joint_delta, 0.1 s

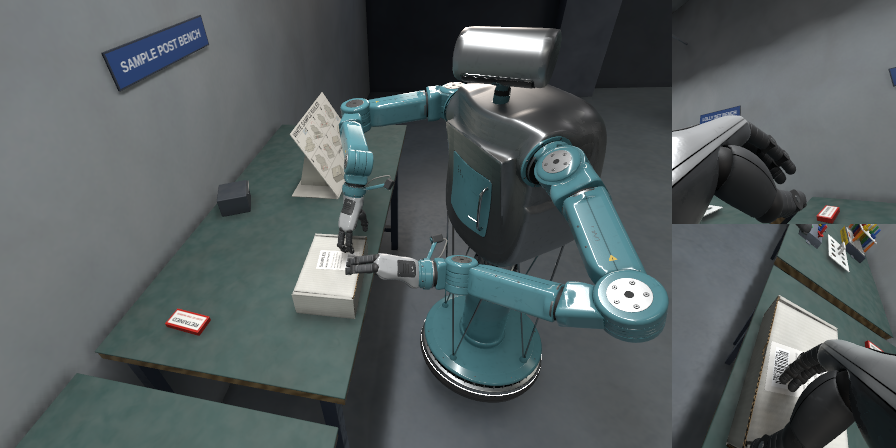R joints 96 20 -92 100 71 -71 43, 481 -3 907, -19 -16 -97, 75 62 -25, 68, tips 15 6 125, 21 89 126, 4 89 126. L joints 60 73 -77 128 135 41 -30, 541 211 1009, 67 -60 -44, -69 -27 -68, 20, tips 15 -29 125, 21 -64 125, 4 -64 125. Torso joints 256. Base. Camera 677 800 1604, -14 -78 -61, -96 25 -10

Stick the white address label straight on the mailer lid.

R490497494511481504518501t500500500m500500500 L500500500500499500501499t500500500 B500500500
